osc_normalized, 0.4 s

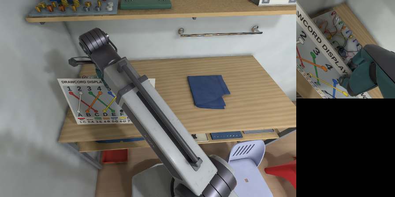R 468 317 1140, -33 -8 -94, 93 17 -33, 0, tips 15 41 122, 21 54 121, 5 52 122, -12 48 119, -28 52 107. Base. Head -5 53. Camera 27 166 1606, 60 -5 -80, -8 -100 0

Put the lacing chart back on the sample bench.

[-0.055, 0.235, -0.180, 0.000, 0.007, 0.039, 1.00, 0.000, 0.000, 0.000, 0.000, 0.000, 0.000, 0.000, 0.000, 0.000, 0.000, 0.000, 0.000, 0.000, 0.000, 0.000, 0.000, 0.000, 0.000, 0.000, 0.000]
